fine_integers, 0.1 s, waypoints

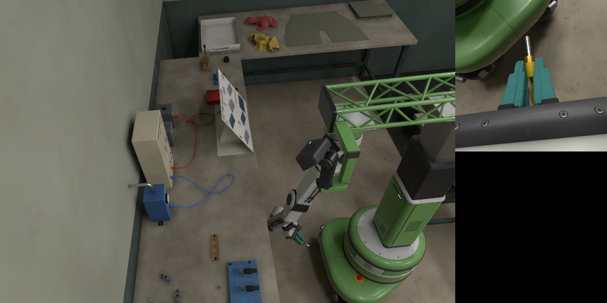R 386 -49 417, -52 37 -77, 57 82 0, 13. Base. Camera 771 878 2252, -1 -67 -74, -99 9 -6
38603,-4891,41660,-7416,-23506,-2689,1275,0,0,0

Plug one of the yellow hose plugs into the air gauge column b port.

38589,-4897,41651,-7409,-23507,-2680,0,0,-1,-1
